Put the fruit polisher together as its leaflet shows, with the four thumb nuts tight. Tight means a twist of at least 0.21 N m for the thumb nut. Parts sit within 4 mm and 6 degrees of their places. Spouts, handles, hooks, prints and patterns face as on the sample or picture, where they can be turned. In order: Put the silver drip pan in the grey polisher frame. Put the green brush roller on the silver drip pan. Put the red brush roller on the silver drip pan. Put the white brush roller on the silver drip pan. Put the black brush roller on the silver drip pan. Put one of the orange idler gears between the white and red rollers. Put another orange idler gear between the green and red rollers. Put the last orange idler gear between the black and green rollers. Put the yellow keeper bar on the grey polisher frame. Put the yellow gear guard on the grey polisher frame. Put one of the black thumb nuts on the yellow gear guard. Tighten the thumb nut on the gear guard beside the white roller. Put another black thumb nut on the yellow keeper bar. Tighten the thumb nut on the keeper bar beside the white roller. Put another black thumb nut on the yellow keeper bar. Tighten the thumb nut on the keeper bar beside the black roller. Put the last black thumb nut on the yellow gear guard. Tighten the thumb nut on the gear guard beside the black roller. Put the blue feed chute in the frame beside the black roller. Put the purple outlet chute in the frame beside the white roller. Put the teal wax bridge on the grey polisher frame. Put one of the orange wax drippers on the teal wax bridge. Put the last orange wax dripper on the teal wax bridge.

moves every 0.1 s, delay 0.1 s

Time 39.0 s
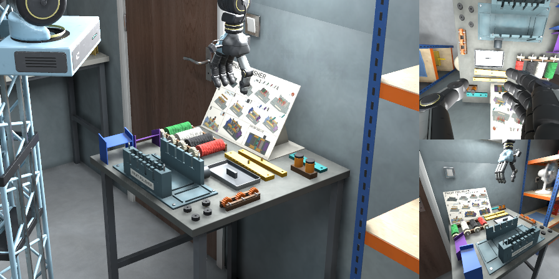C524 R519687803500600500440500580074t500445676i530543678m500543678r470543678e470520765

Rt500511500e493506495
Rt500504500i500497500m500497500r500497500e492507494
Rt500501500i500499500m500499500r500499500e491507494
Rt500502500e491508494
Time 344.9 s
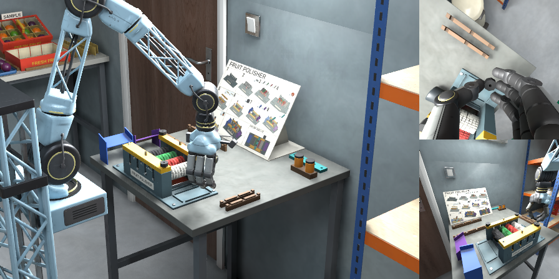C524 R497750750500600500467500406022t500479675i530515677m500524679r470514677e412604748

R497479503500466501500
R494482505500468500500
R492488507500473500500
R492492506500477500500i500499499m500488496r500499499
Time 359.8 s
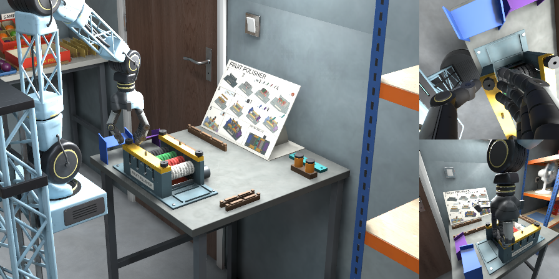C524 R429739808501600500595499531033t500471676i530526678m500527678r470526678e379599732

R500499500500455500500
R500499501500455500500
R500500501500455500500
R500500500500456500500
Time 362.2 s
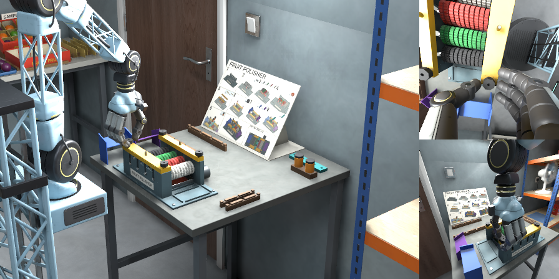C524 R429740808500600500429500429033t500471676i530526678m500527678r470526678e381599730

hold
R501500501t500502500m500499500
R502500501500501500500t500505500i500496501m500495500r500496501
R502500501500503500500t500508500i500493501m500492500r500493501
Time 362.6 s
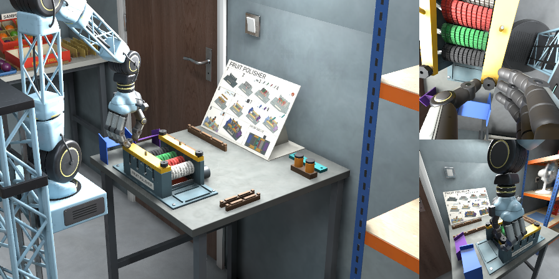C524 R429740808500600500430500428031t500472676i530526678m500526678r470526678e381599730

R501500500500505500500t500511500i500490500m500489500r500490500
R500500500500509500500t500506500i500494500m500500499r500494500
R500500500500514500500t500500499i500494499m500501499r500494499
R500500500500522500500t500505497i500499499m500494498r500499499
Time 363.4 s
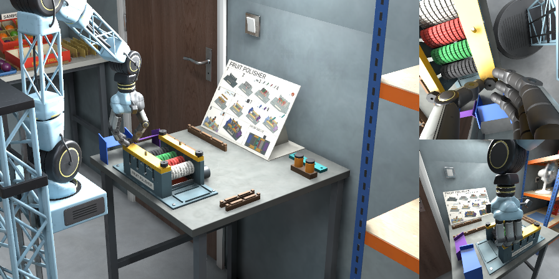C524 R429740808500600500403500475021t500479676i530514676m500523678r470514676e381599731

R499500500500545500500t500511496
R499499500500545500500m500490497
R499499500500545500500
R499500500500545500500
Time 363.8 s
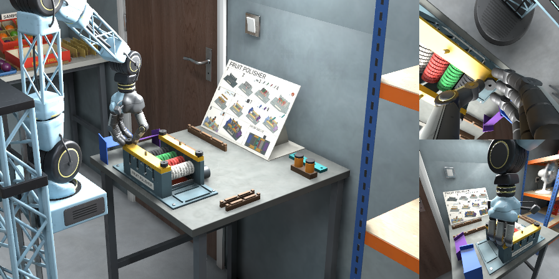C524 R429740808500600500407500537021t500479675i530513676m500523678r470513676e381599731

R499500500500545500500
R499499501500544500500
R499499501500544500500
R499499501500545500500
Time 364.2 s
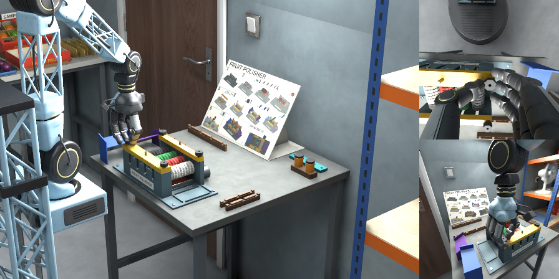C524 R429740807500600500446500584021t500479676i530513676m500523678r470513676e380599731

R499499501500545500500
R499499502500545500500
R499499502501545500500
R500499502501545500500
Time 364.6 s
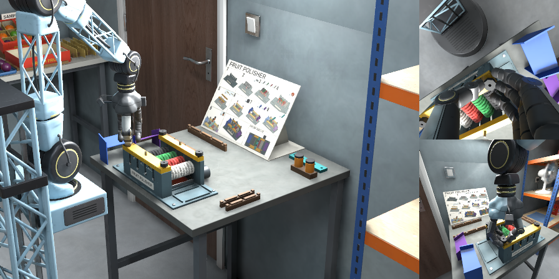C524 R429740807500600500507500600021t500479676i530513676m500523678r470513676e380599732

R500499502500545500500m500491498
R500500502500544500500
R500499502500544500500
R500499502500545500500
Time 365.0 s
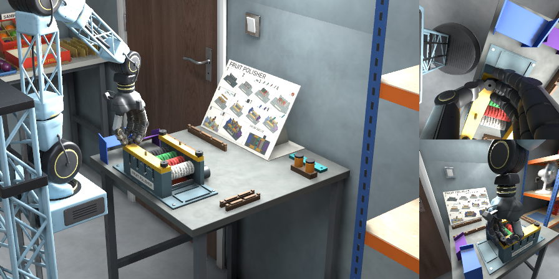C524 R429740807500600500564500577021t500479676i530513676m500523679r470513676e379599732

R501500502500545500500m500490497
R501499502500545500500
R501499502500545500500
R501499502500545500500
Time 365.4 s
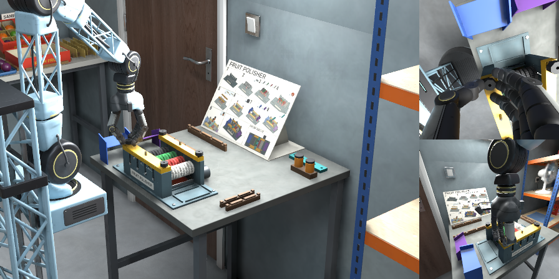C524 R428740807500600500597500524021t500479676i530513676m500523679r470513676e379599732

R501499501500544500500
R501499501500544500500
R501499501500545500500
R502499501500545500500
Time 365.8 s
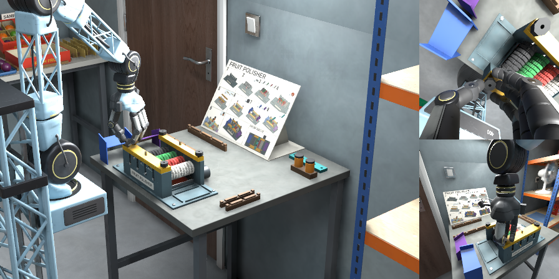C524 R428740808500600500593500462021t500479676i530513676m500523679r470513676e379599732

R502499501500545500500
R501499500500545500500
R501499500500545500500
R501499500500545500500
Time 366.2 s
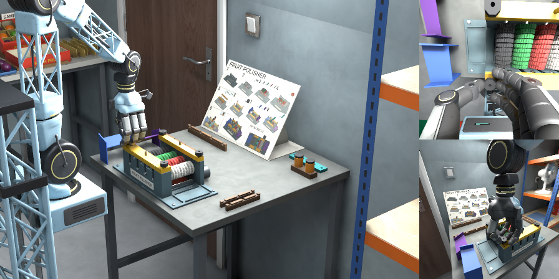C524 R429740808500600500552500414021t500479676i530513676m500523679r470513676e379599733

R501499500500545500500
R501499500500545500500
R501499500500542500500
R501499499500538500500
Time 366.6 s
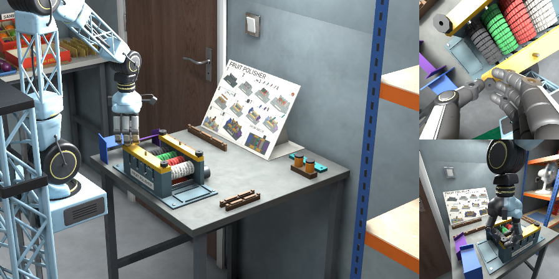C524 R429740808500600500491500400021t500479676i530513676m500523679r470513676e378599733

R501499499500529500500
R500499499500516500500
hold
hold
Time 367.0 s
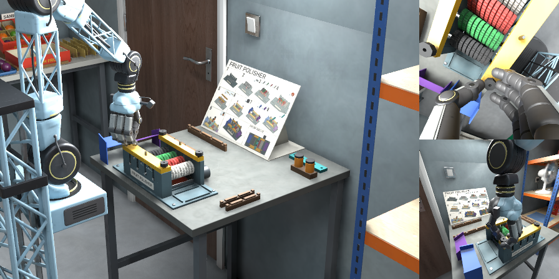C524 R429740808500600500458500409021t500479676i530513676m500523679r470513676e378599733

R500499499500498500500t500509497m500492498
R500499498500496500500t500503499m500497499
R499498498500490500500t500499500m500501500
R499498498500482500500i500501500r500501500
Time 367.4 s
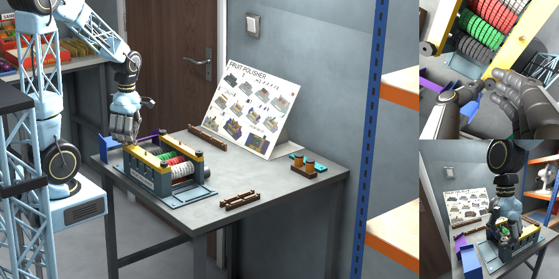C524 R429740808500600500461500408022t500478676i530513676m500523679r470513676e378599733

R500498498501470500500i500502500m500501500r500502500
R500498499501461500500t500500499m500502500
R500499499500455499500t500499499i500503500m500503500r500504500
R500499500500454499500t500495499i500508501m500505500r500508501
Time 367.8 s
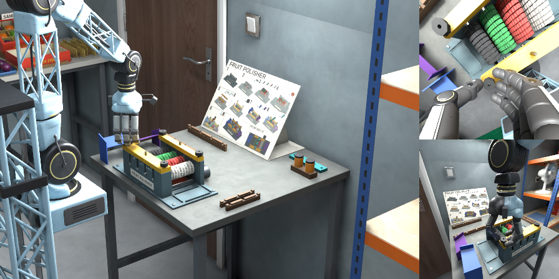C524 R429739808500600501503501400026t500475676i530515676m500525679r470515676e378599732

R500500500500454500500t500495499i500509501m500503499r500509501
R500500500500455500500t500496500i500508502m500500499r500508502
R501500500500455500500t500499500i500505501r500505501
R500500500500456500500i500503501r500503501
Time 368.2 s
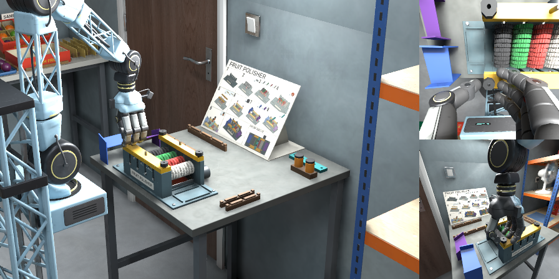C524 R429739808500600500563500422034t500471675i530524678m500528678r470524677e378599732

R500500500500456500500
R500500501500455500500
R500499501500455500500i500501500r500501500
R501500500500455500500
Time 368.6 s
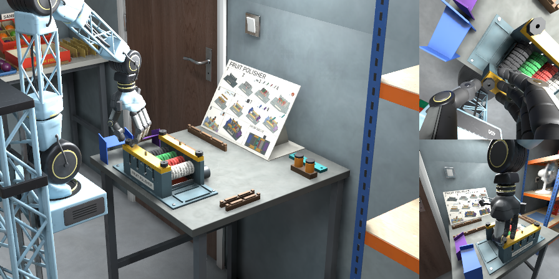C524 R429739808500600500597500474033t500471675i530526678m500527678r470526678e379599732

R500500500500455500500
R500500500500456500500
R500500500500456500500
R500500500500455500500
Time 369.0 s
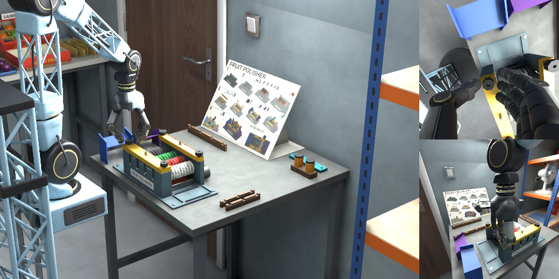C524 R429739808500600500593500536033t500471675i530527678m500527678r470527678e379599732

R500500500500455500500
R500500500500455500500
R500500500500456500500
R499500501500456500500
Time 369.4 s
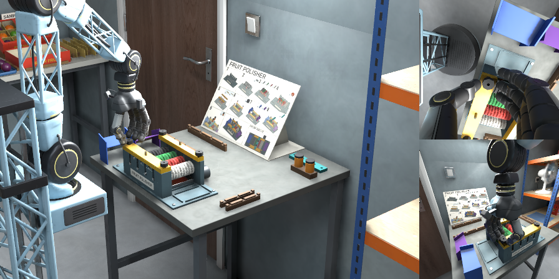C524 R429739808500600500554500584033t500471675i530527678m500527678r470527678e379599732

R499500500500455500500
R500500500500455500500
R500500500500455500500
R500499500500456500500
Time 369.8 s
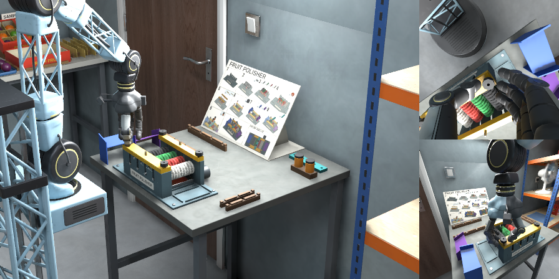C524 R429739808500600500494500600033t500471675i530527678m500527678r470527678e380599731

R500499500500456500500
R500500500500455500500
R499500500500455500500
R499500499500455500500
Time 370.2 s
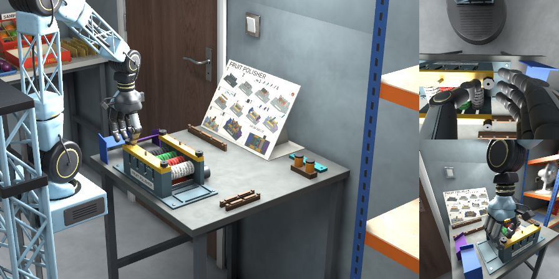C524 R429739808500600500436500577033t500471675i530527678m500527678r470527678e380599731

R500500499500456500500
R500500500500456500500
R500500500500455500500
R500500499500455500500
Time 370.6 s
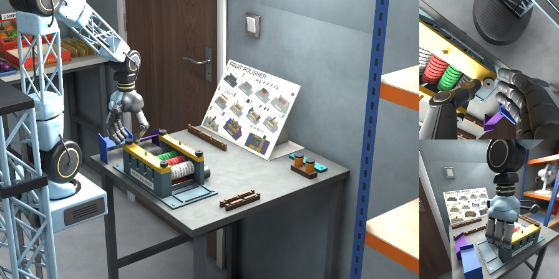C524 R429739808500600500403500525033t500471675i530527678m500527678r470527678e380599731

R500500499500455500500
R500500500500456500500
R500501499500456500500
R500502499500461500500
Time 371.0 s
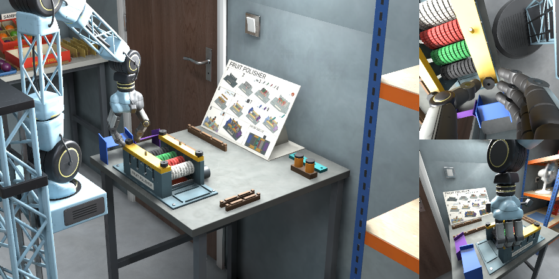C524 R429739808500600500407500463033t500471675i530527678m500527678r470527678e380599731

R500502500500477500500
R500501500500492500500
hold
hold
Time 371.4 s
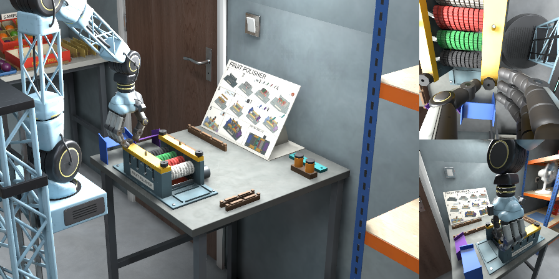C524 R429740808500600500422500438033t500471675i530527678m500527678r470527678e381599731

R501500500t500501500i500498500m500498500r500498500
R502500501500501500500t500505500i500494500m500494500r500494500
R502500501500503500500t500508500i500491500m500491500r500491500
R501500501500505500500t500511500i500490500m500489500r500490500
R500499500500509500500t500506501i500495500m500500499r500495500
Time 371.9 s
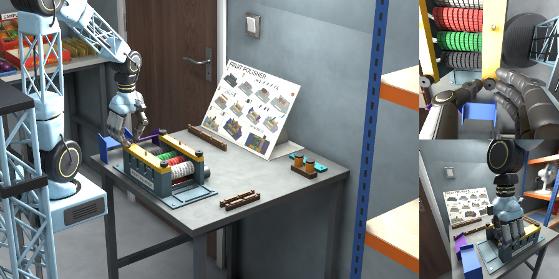C524 R429740808500600500420500440024t500476676i530520678m500523679r470520678e381599731

R500500500500514500500t500500501i500499500m500497499r500499500
R500500500500522500500t500503498i500500499m500494498r500500499
R500500500500530500500t500508496i500497499m500491498r500497499
R500500500500538500500t500512495i500495498m500491497r500496498
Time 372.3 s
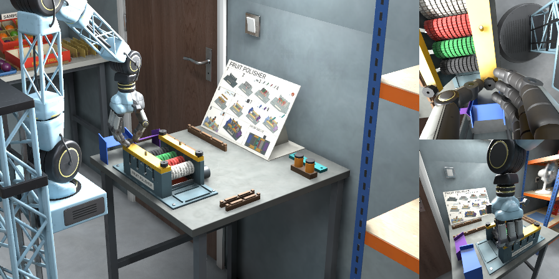C524 R429740808500600500408500461022t500477676i530517678m500523679r470517678e381599731

R500500500500542500500t500511496
R500500500500544500500t500511496i500497499m500490497r500497499
R500499500500545500500
R499499500500545500500
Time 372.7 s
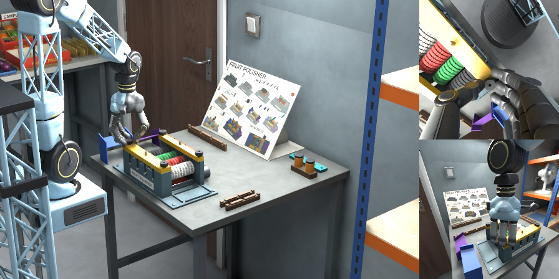C524 R429740808500600500402500519021t500479676i530512676m500523678r470513676e381599732

R499499500500545500500
R499500501500545500500
R499500501500545500500
R499499501500545500500
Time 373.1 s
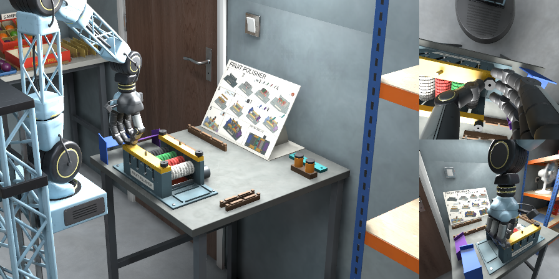C524 R429740808500600500432500573021t500478676i530512676m500522678r470512676e380599732

R500499501500545500500
R500499501500544500500
R500499501500544500500
R500499502500545500500
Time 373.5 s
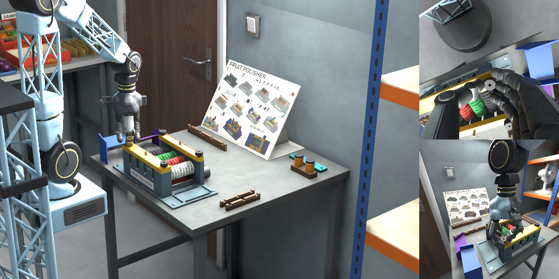C524 R429740807500600501488499599021t500478676i530512676m500522678r470512676e380599732

R500499502500545500500
R500499502500545500500
R500499502500545500500m500491498
R500499502500545500500
